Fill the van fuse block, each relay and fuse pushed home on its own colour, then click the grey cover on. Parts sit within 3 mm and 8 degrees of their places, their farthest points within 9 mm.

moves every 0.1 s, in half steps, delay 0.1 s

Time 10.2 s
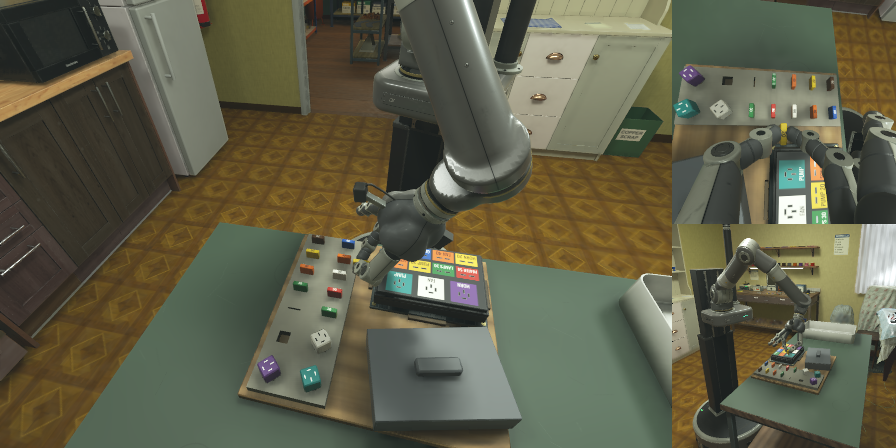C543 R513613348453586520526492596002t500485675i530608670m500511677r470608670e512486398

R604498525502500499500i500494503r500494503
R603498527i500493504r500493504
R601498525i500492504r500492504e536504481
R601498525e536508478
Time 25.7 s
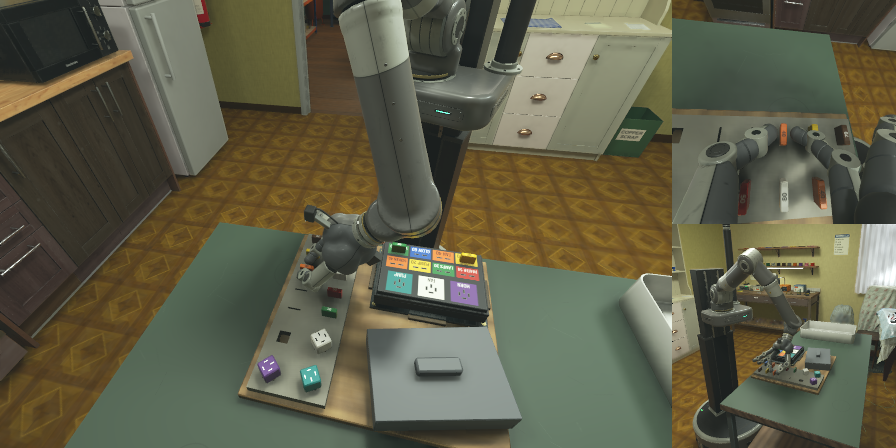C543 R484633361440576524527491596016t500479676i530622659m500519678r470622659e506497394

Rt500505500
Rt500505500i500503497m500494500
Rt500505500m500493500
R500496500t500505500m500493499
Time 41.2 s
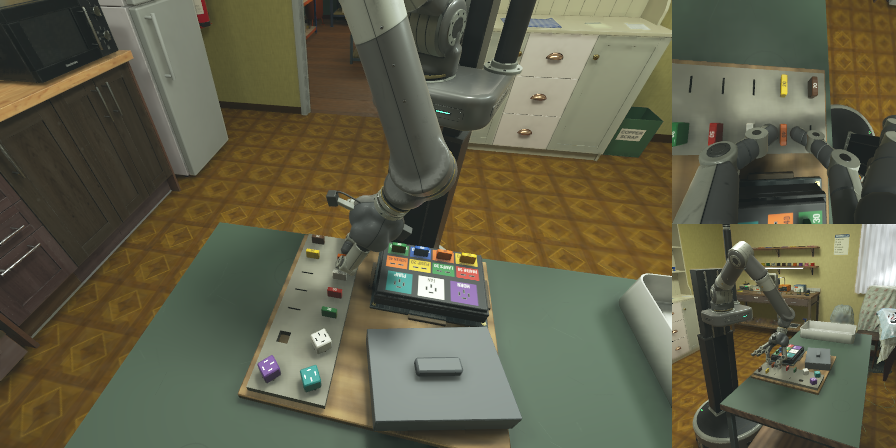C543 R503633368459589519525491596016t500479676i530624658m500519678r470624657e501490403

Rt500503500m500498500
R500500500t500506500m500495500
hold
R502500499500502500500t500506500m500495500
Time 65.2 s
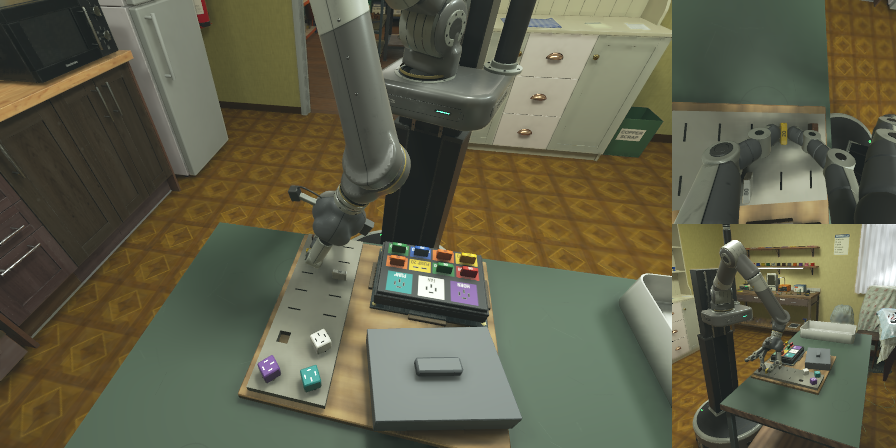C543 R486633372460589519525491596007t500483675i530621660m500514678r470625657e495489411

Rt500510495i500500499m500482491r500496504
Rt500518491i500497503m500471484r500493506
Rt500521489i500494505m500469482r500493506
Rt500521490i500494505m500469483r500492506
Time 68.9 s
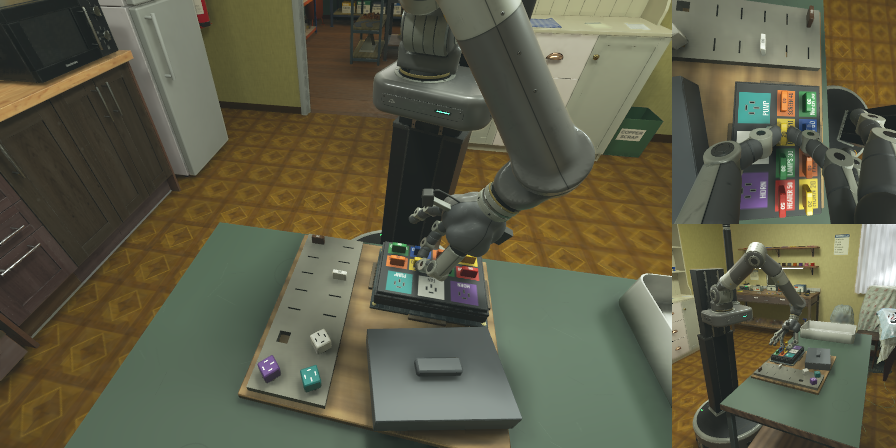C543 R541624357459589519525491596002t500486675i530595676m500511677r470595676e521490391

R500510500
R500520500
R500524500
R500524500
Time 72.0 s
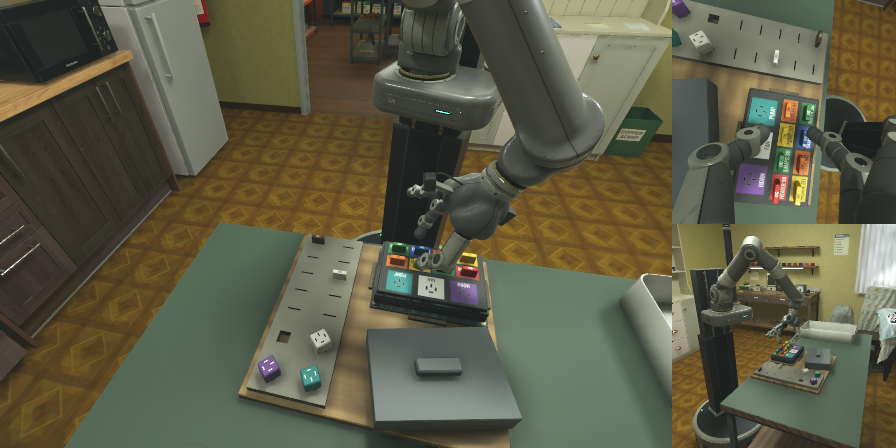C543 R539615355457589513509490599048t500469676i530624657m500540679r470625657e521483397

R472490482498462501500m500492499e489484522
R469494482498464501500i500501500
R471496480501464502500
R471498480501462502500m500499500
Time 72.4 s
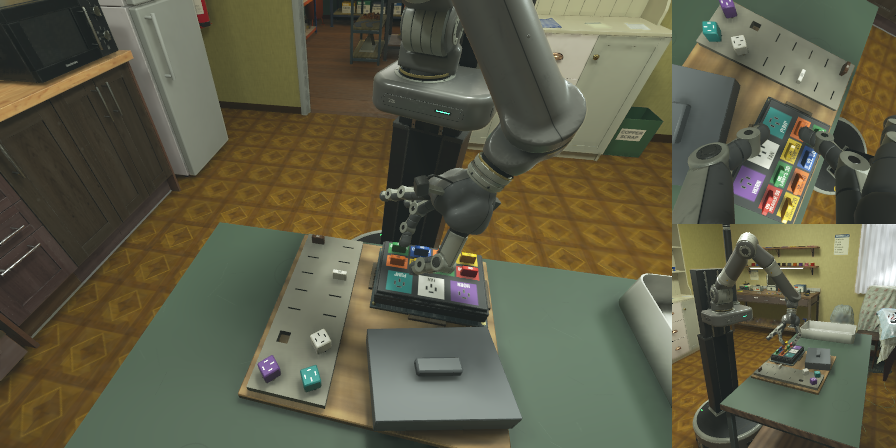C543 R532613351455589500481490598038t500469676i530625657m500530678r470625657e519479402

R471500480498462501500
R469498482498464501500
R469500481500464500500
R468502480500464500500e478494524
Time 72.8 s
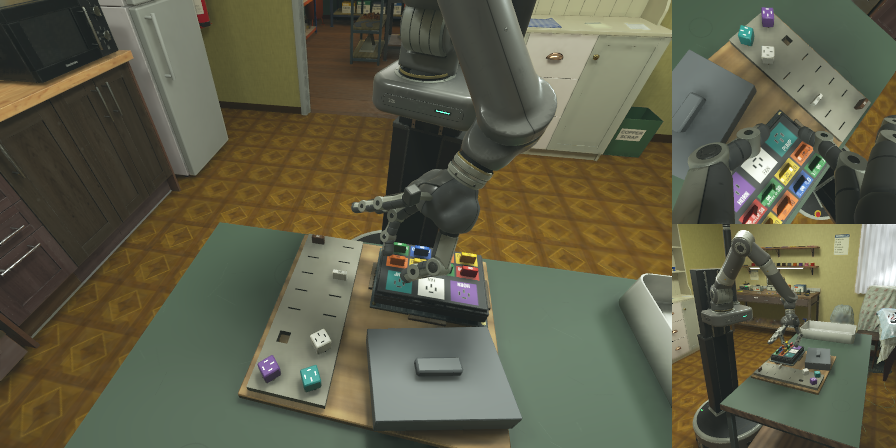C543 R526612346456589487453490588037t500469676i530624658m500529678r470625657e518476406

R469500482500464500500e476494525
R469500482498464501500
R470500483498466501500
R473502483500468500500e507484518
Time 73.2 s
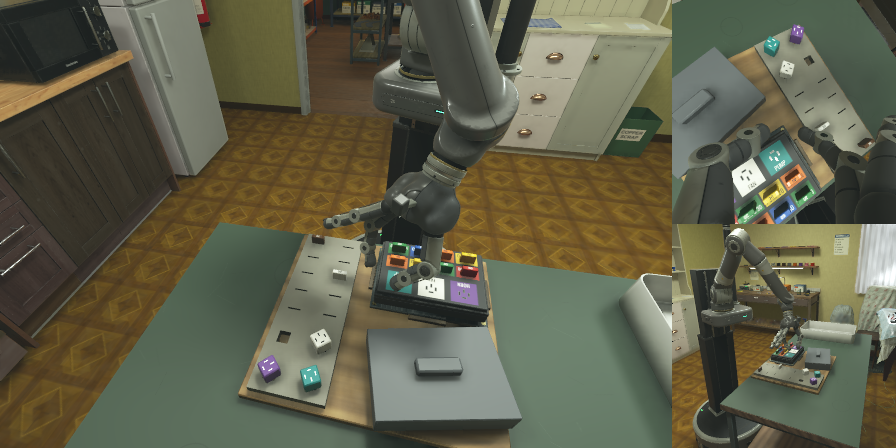C543 R519613342461588475431489571037t500469676i530624658m500529678r470625657e513475411

R473502483500468500500e553468508
R475500482498468501500e581462500
R476498481498470501500e574470498
R471498480500468500500e550484498
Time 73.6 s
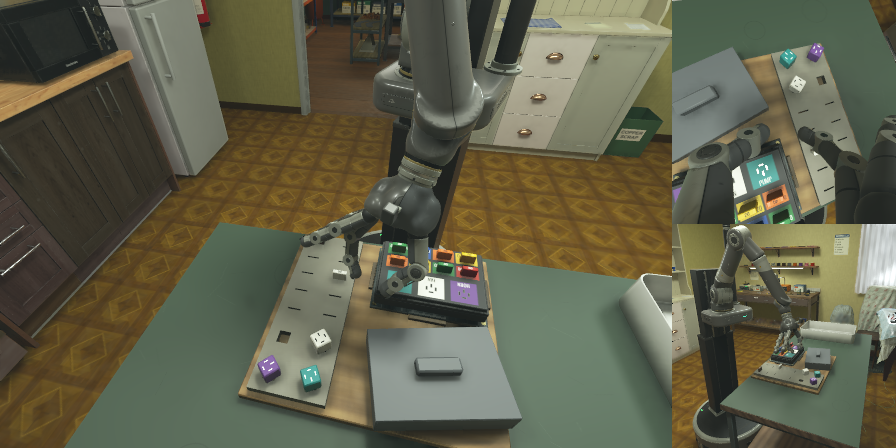C543 R513613338467588466415489552037t500469676i530624658m500529678r470625657e522469413

R465498480500464500500e521492501
R465500480499462498500e500498500
R468502480500464500500e489504499
R468502480498464501500e473508502
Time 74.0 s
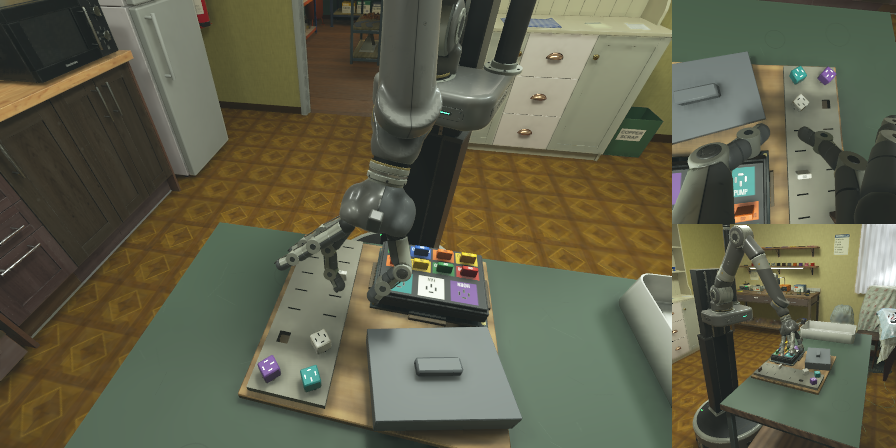C543 R506613333478588458404489527037t500469676i530624658m500529678r470625657e528467412

R468502477497464500500e454512507
R468504480500462500500
R466506478500462500500
R468508477497464500500
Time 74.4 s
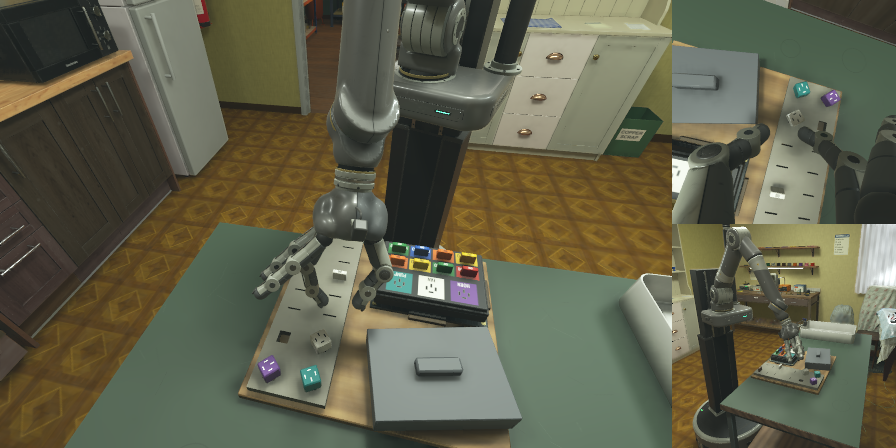C543 R499614328490588454401488498037t500469676i530624658m500529678r470625657e521470413

R469512479497464500500
R471516480497462500500
R475524482499464498500
R480532485499468498500
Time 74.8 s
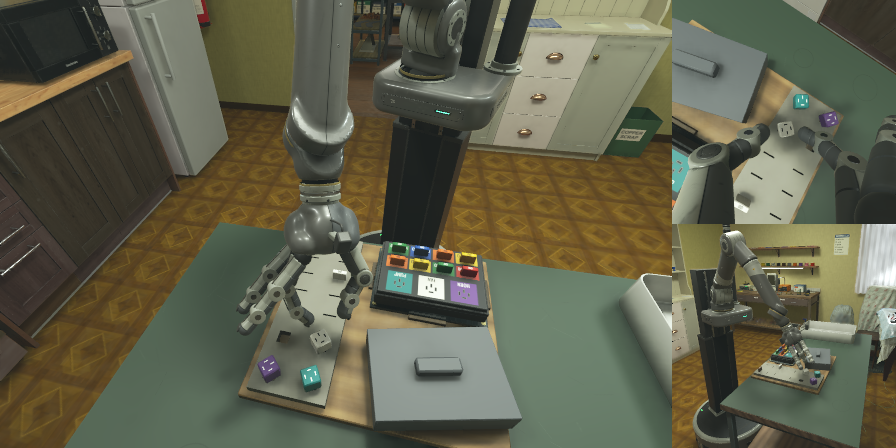C543 R493617324504588452405488470037t500469676i530624658m500529678r470625657e506477415

R487542490499474498500
R493550495497486500500
R499550498
R500540500
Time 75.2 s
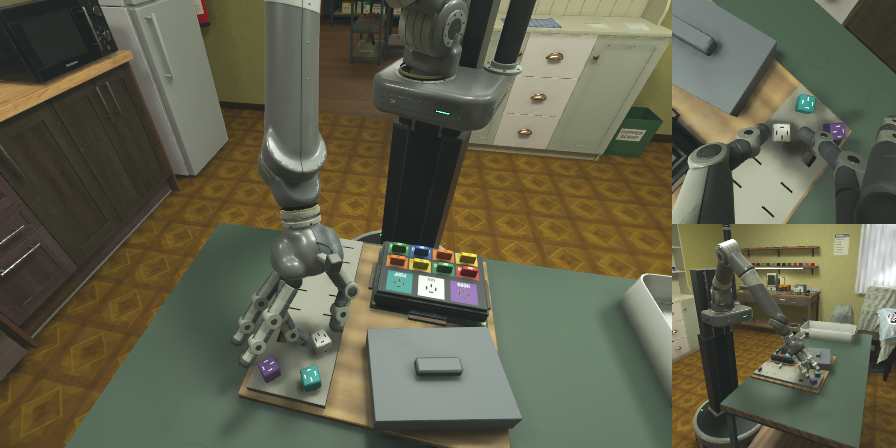C543 R491626322512588453411489456037t500469676i530624658m500529678r470625657e493488415

R500526500
R501512502
hold
hold
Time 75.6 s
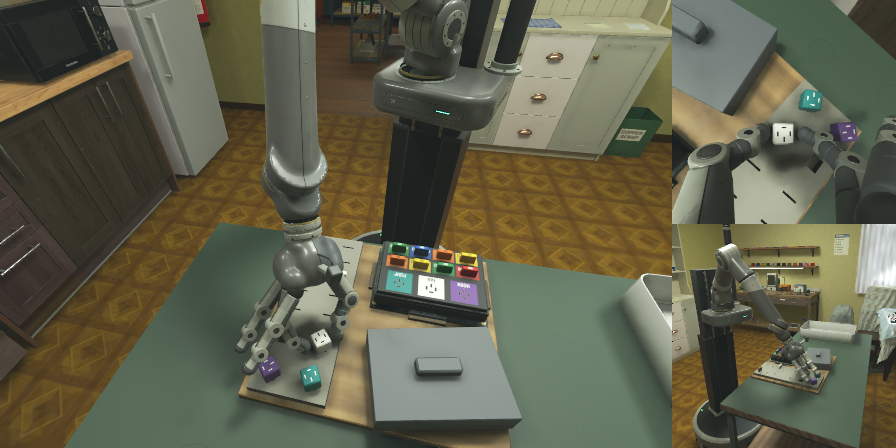C543 R491632322512587453411488456037t500469676i530624658m500529678r470625657e489493414

hold
R500500500500498500500t500506500m500494500
R500500500500496500500
Rt500506500
Rt500506500m500494500
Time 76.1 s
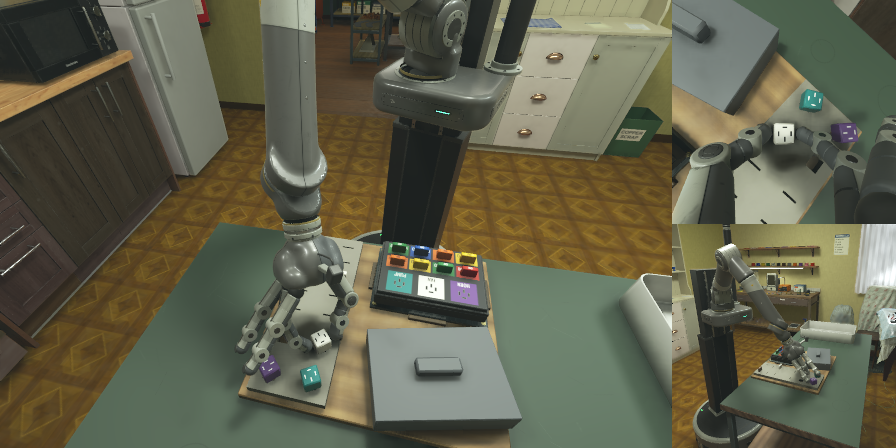C543 R491632322512587453412488455030t500472676i530624658m500526678r470625657e489493414

Rt500506500m500494500
R500496500t500504499m500493498r500499501
R500474500t500512495i500498502m500481492r500494505
R501448502500502500500t500520491i500494505m500469485r500493506
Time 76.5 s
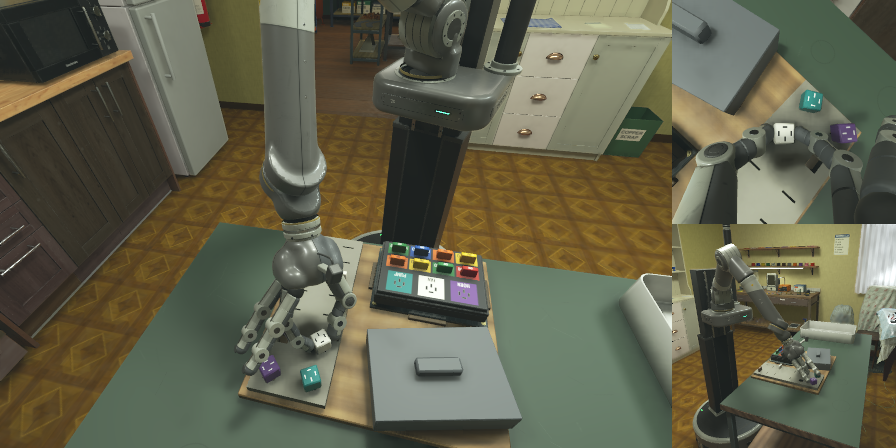C543 R491631322513587453412488455024t500475677i530624658m500523679r470624657e489493414

R511424504500512500500t500523490i500490508m500466484r500492506
R525416511502524499500t500523490i500491507m500466484r500492506
R552434522503530500500i500492506r500492506
R577458533501532502500i500492505r500492505
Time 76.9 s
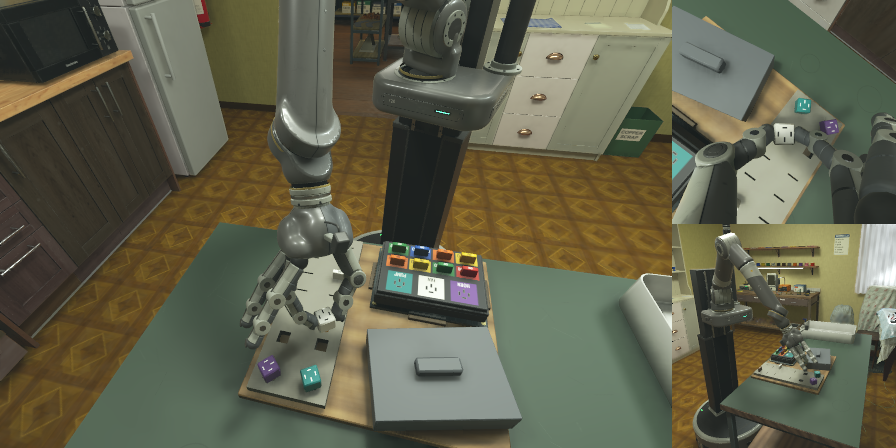C543 R495615324507587452407489466021t500477676i530615665m500521678r470615664e499480418

R590480540500534500500i500492505r500492505
R593492543500534500500i500492505r500492505
R593498540500532500500i500492505r500492505
R592498538501532502500i500493504r500492505
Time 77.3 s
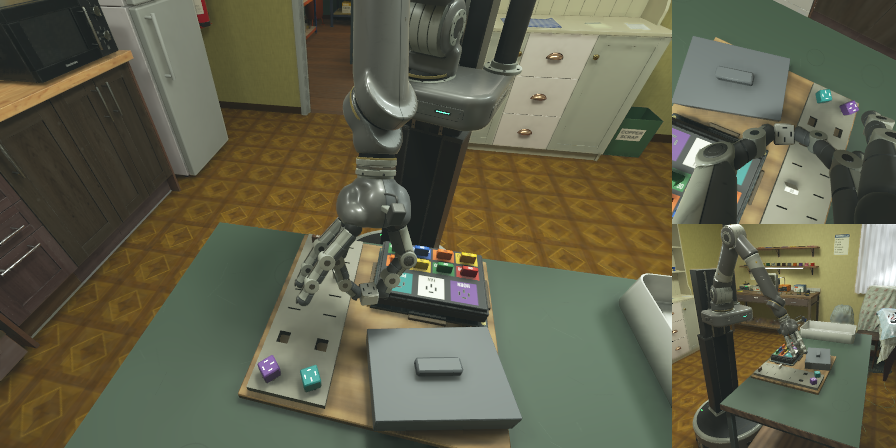C543 R514611332494587451401488491021t500477676i530606671m500521678r470606671e518468418

R587500539503530500500r500491504
R590500540502530499500e590482496
R583504538500530500500i500498501r500495502e573490494
R574510532501526502500e558498488
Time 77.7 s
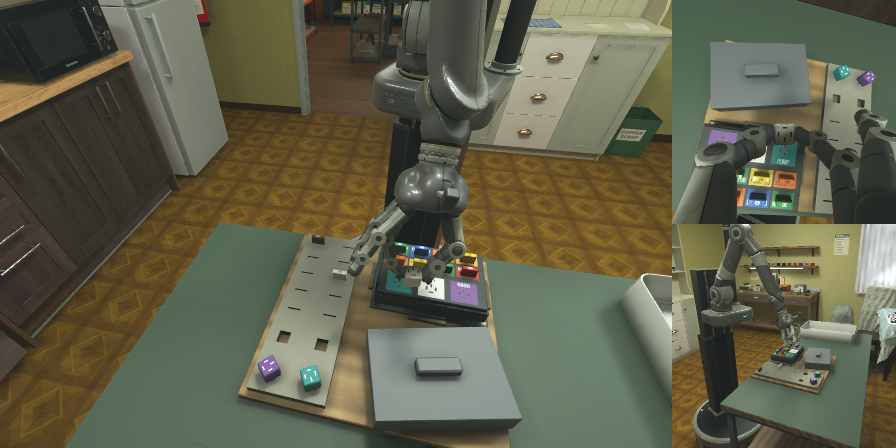C543 R533611341483587454402489515021t500477676i530600674m500521678r470596675e538462417

R553524523501516502500
R531536516500508500500
R512536505502502499500
R506528501
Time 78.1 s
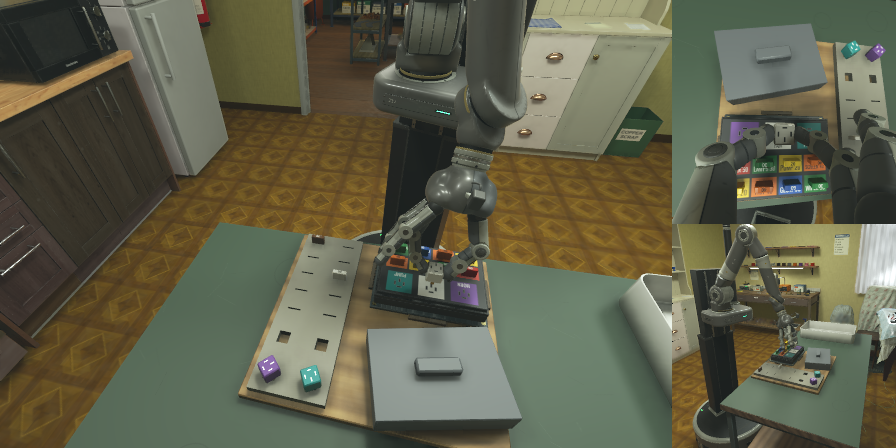C543 R543615345478587456404488526021t500477676i530599675m500521678r470595676e546464412

R502516499
R498506501
R498502501
hold
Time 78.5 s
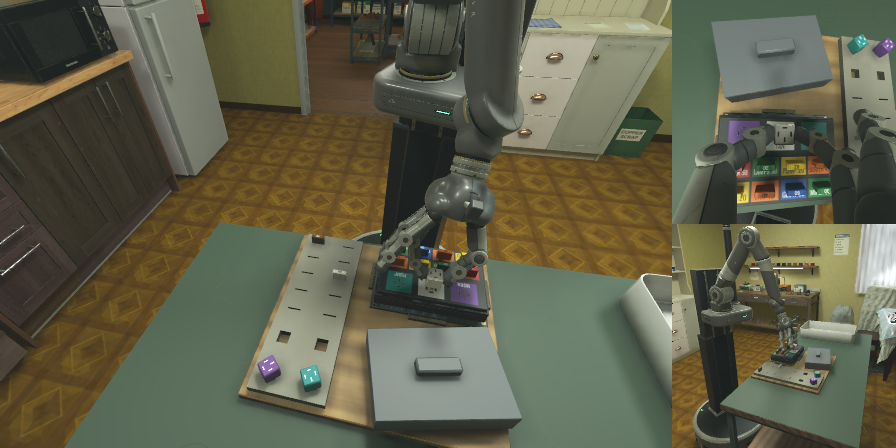C543 R544620345478588457404488525021t500477676i530599675m500521678r470595676e545467408

hold
hold
R501502502
R503506500500502500500
R503510500
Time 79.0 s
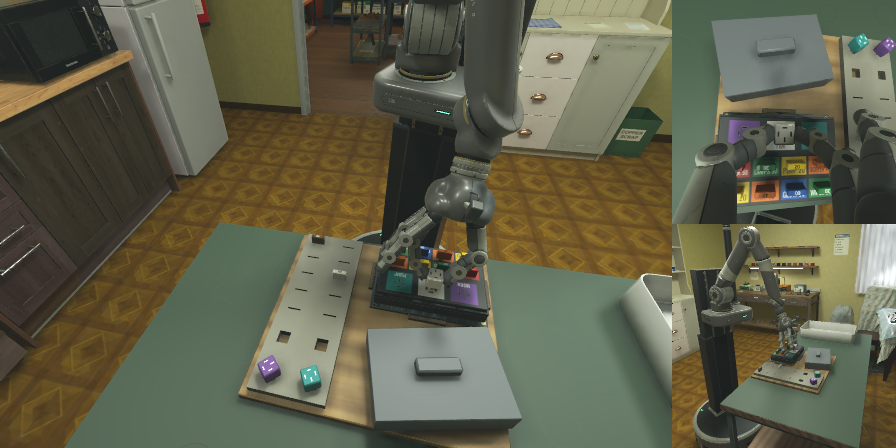C543 R544620346478588457404488525021t500477676i530599675m500521678r470595676e544467408

R502512499
R500514500
R500514500
R501512502
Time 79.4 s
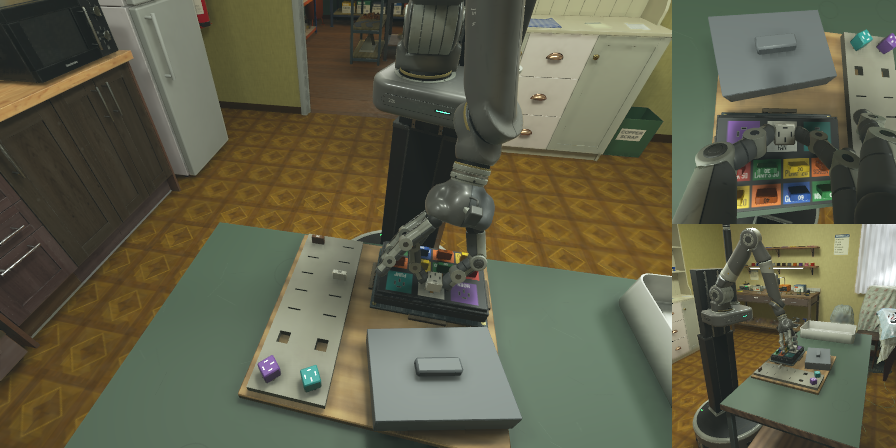C543 R544622345478588457404488526021t500477675i530599675m500522678r470595676e544469405

hold
hold
R500512500
R500518500
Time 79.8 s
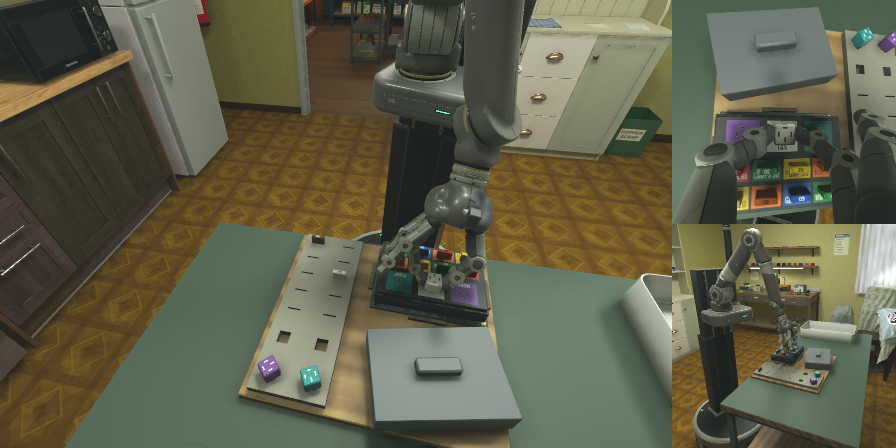C543 R544624346477587457404488526021t500477675i530599675m500522678r470595676e544470404

R500524500
R500524500
hold
R500518500
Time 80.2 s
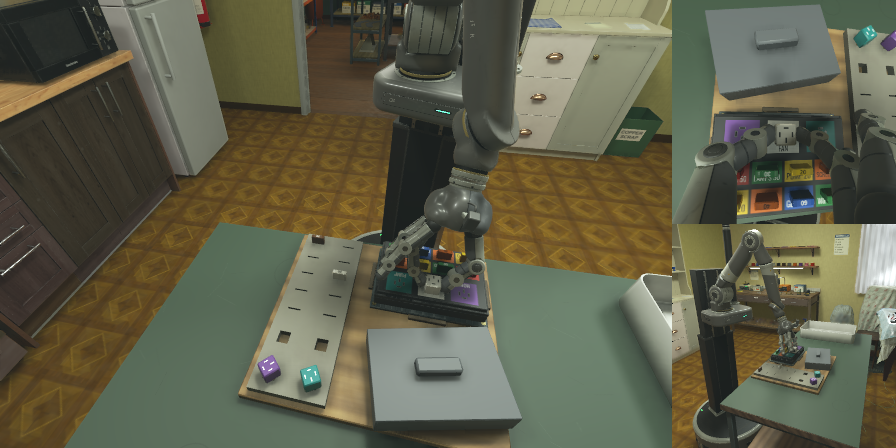C543 R544625345477587456404488526021t500479674i530599675m500523678r470595676e543472402

R500506500
R498494501
R500494500
R500494500
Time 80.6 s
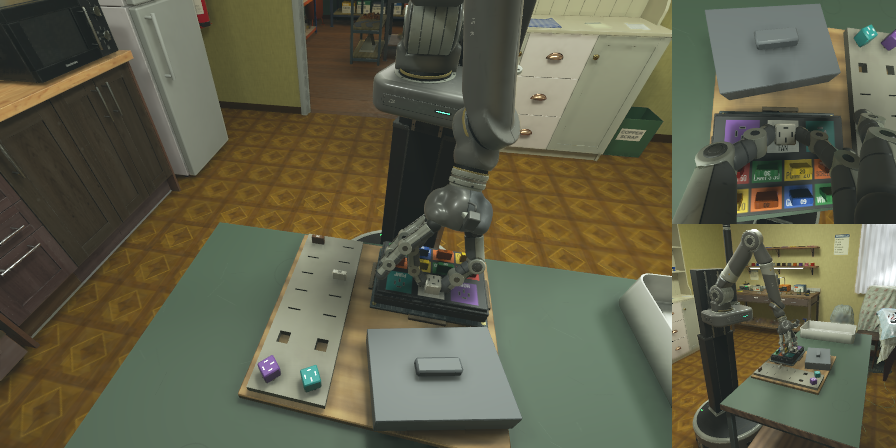C543 R544625346478588457404488526021t500478675i530599675m500523678r470595676e543471403

hold
hold
R500500500
hold
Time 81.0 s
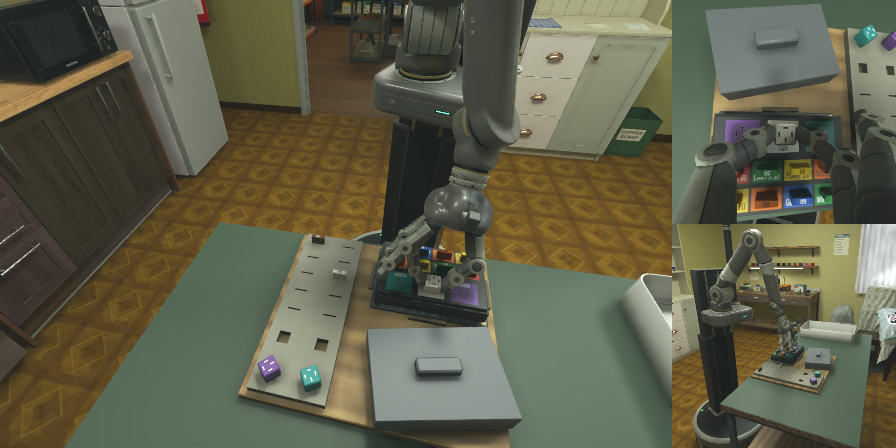C543 R544625345478588457404488526021t500478675i530599675m500522678r470595676e543471403

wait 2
Rt500519493i500499500m500470487
Rt500508498m500487496
Rt500499500i500501500m500501500
Rt500498500i500501500m500502500
Rt500497500m500503500
Rt500496500m500503500
Rt500494500i500510494m500504500r500512494
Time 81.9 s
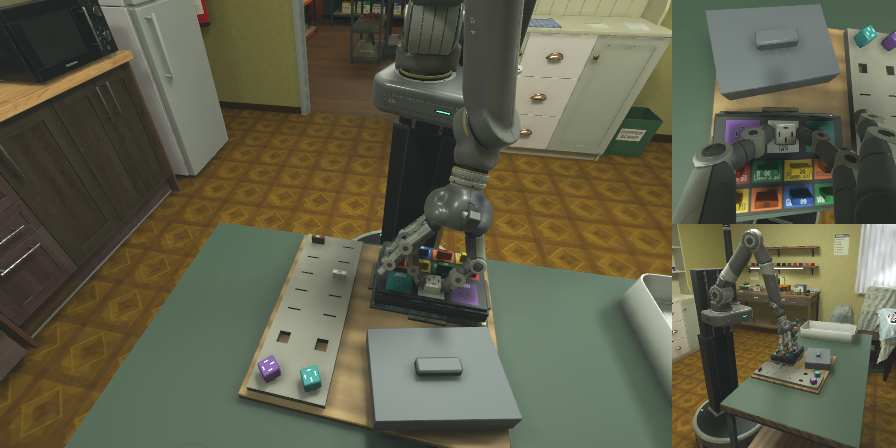C543 R544625345478588457404488526027t500475675i530599675m500526678r470595676e543471403

Ri500518489r500520489
Ri500519487r500520488
Ri500515488r500517488
R500498500i500509492r500512491
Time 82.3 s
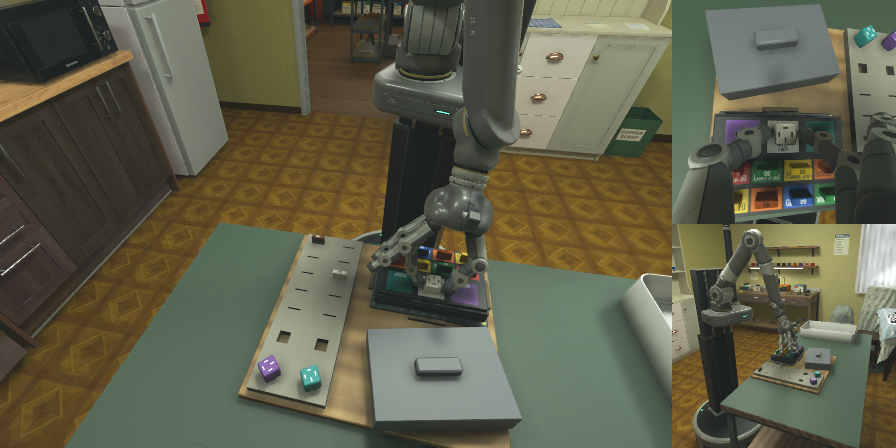C543 R544625345478588457404488526036t500470675i530615665m500529678r470613666e543471403

R500476500r500509493
R497448500500498500500
R488444495500486500500i500507494
R477460488502472499500
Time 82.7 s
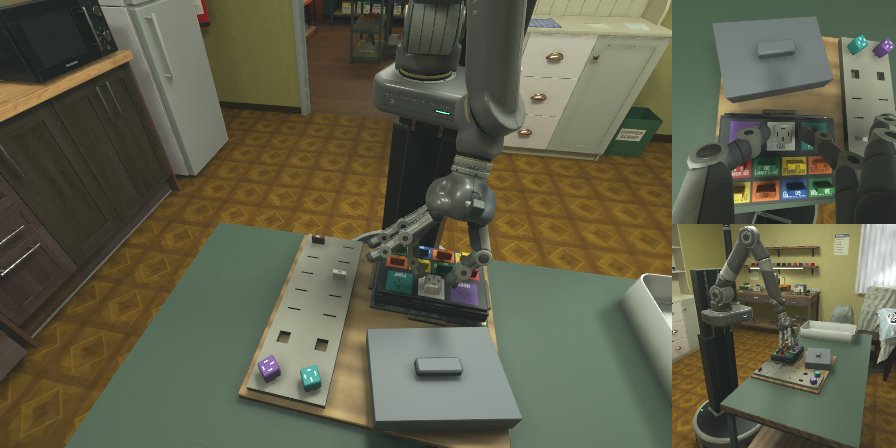C543 R544617345479587456404488524036t500470675i530619662m500529678r470624657e545467408

R466478478503466497500
R463486474502464499500
R461492475502462499500
R461496475503462500500
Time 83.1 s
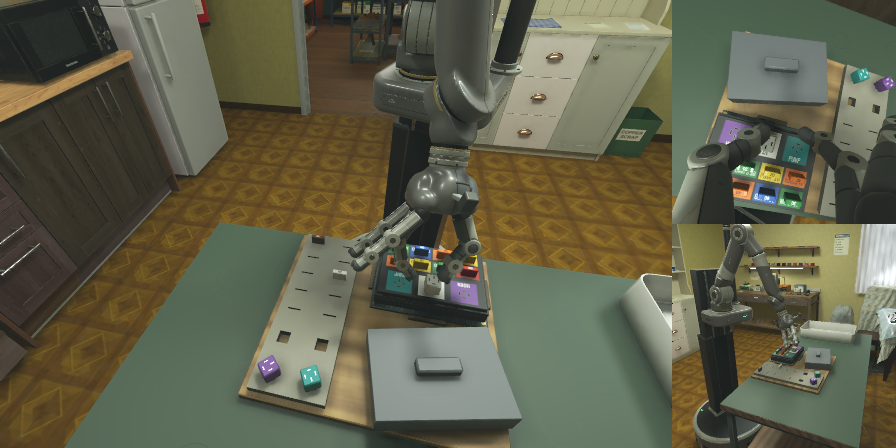C543 R537613340491588454401489498036t500470675i530625657m500529678r470624657e539463415

R460498474503464500500
R461498472502464499500
R460498474502464499500
R458500475502464499500
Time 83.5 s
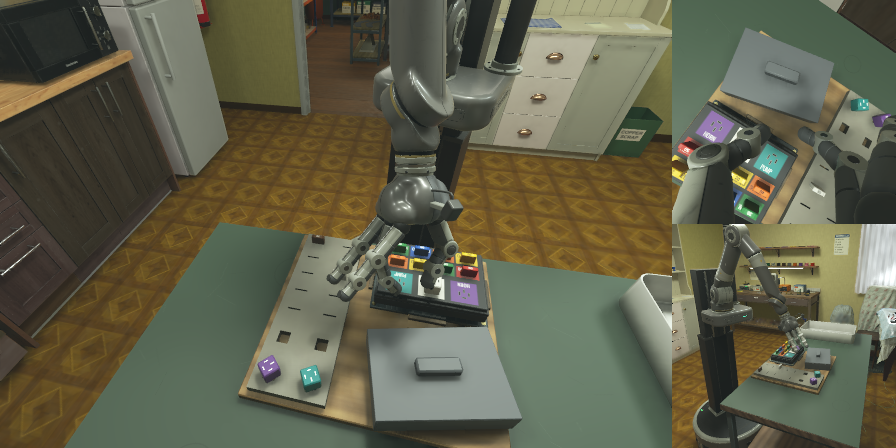C543 R528612335504589455405489469036t500470675i530625657m500529678r470624657e526466417

R461502472502464499500
R461502472503464500500
R463500474503464500500
R463500474503464500500
